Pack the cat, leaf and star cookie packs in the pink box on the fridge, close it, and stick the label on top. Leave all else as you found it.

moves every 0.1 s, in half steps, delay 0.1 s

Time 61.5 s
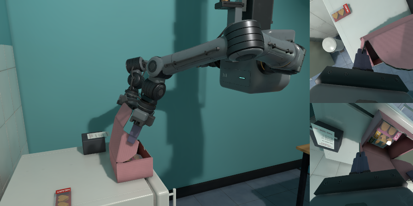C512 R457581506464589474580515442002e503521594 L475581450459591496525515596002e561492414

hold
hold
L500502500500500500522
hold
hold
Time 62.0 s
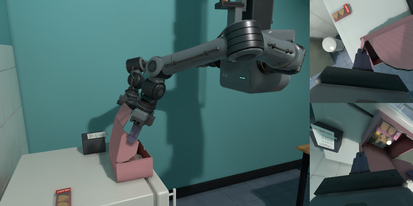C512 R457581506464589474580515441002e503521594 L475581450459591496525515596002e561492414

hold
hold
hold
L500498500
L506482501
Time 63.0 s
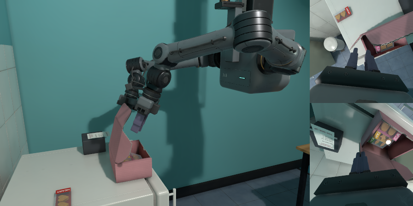C512 R457581506464589474580515442002e503521594 L481569451459591498528515595024e565486411

L531540551492554498500
L514562564494558499500
L500566571496560499500
L492562572496560501500
L485558573497560505500
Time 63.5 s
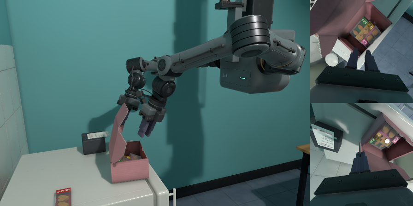C512 R457581506464589474580515442002e503521594 L486582467463592513572520567024e564489411

L482554570499558506500
L483550554499546506500e469520535
L485544534499532504500e476518528
L491528515500518502500e487518514
L497510504
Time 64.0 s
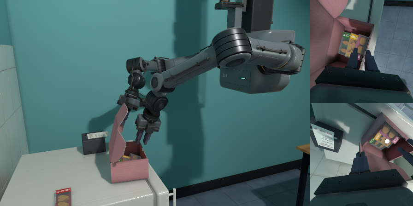C512 R457581506464589474580515441002e503521594 L482596482468591526593524529024e555498420

hold
hold
L500500500
hold
L500500500500500500476
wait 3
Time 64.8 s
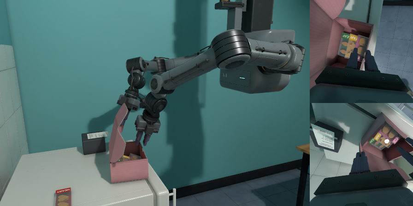C512 R457581506464589474580515441002e503521594 L482596482468591527593524529024e555498420

hold
hold
R498500500500498500500 L498500498500502500500
R498498502500494500500 L494500491500506500500
R495498503502486500500 L491498484500512500500
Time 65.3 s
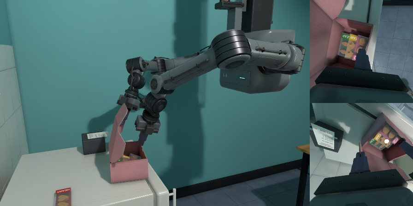C512 R457581506464590474581516443002e503521594 L481596481468591527593524527000e555498420

R491498502504480501500 L491498482500514500500
R489496504506476501500 L491502484500512502500
R489496504506472501500 L491512494
R487496504505470503500 L493524505500504500500
R489498504505472503500 L491534513
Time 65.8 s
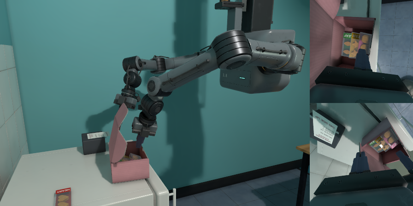C512 R454581507469591471591519463002e503520594 L479598478470591530595525519000e555498420

R489496504506474501500 L489540514
R491496502504478501500 L489542514
R494496501502486500500 L491540513
R498498502500494500500 L492534511
L492526509
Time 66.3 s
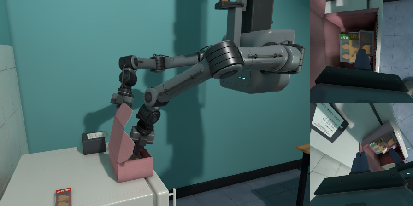C512 R452580508474592470596521482002e502517594 L477608482471591530595525518000e551505425

L495520507
L493512505
L488504498
L485500495
L484498497
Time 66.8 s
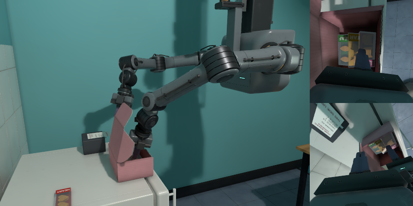C512 R452580508474592470596522482002e502517594 L474612483471591530595525519000e549509428

L486498497
L488498498
L491492496
L499482494
L511466488
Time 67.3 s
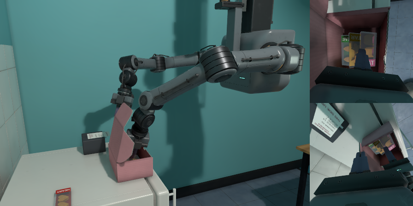C512 R452580508474592470596522482002e502518594 L471611482471591530595525519000e548509430

L524450484
L532440484
L532444484
L525456487
L513478495
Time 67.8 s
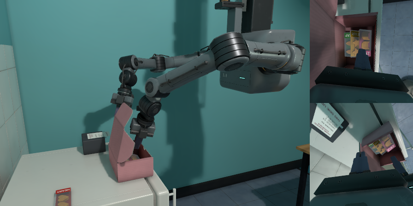C512 R452580508474592470596522482002e502517594 L478597478470591530595525519000e554499421

hold
L500500502
hold
L504492493500496502534
L514478472500486508500
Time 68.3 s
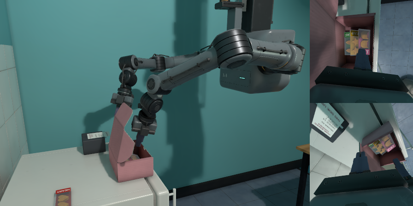C512 R452580508474592470596522482002e502517594 L479595477470591529595525520000e556497419

L522460451502474513500
L525444438502466511500e558468444
Re498492500 L520432431503460507500
R498498500 L506424430502456500500
L496424428501456494500
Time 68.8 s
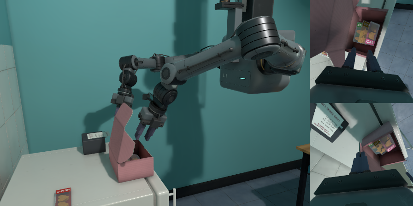C512 R452580508474592470596522482002e502516594 L484579460455587518581532550034e570489405

L493428425498460487500
L492446429497466485500
L485476444497472483500
L485500464497480485500
L491504484498490491500
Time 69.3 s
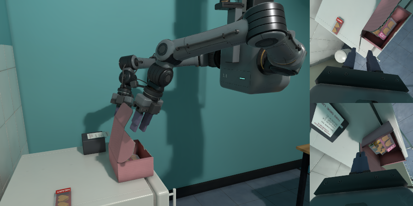C512 R452580508474592470596522482002e502516594 L481568444463593504566523571034e570483408

hold
hold
hold
L491518506500498502494
L480534510
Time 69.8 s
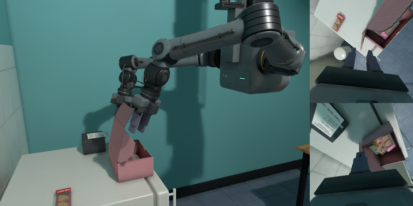C512 R452580508474592470596522482002e502516594 L480569444464593503565523572034e569483409

L477540512500498500500
L475536511e474514519
L478534508
L480530506
L489520504
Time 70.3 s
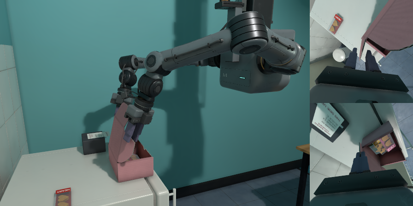C512 R452580508474592470596522482002e502516594 L474579446464593502564523573028e562488414

hold
hold
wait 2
L500498500
hold
hold
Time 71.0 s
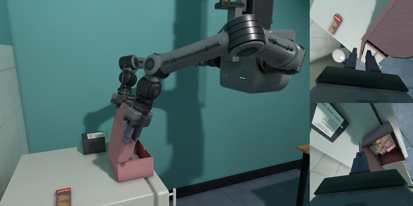C512 R452580508474592470596522482002e502516594 L474580447464593502564523573028e562489414

hold
L500500498500500500472
hold
L500500500
hold
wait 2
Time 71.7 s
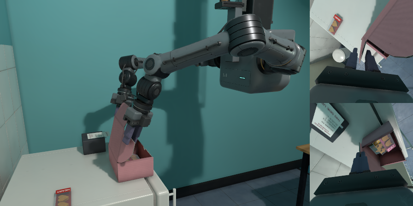C512 R452580508474592470596522482002e502516594 L474580446464593502564523573011e562489414

hold
hold
R502500498498506500500 L500500502502490500500
R507502497495520497500 L503502507506474501500
R511502494493532496500 L506502511510460502500
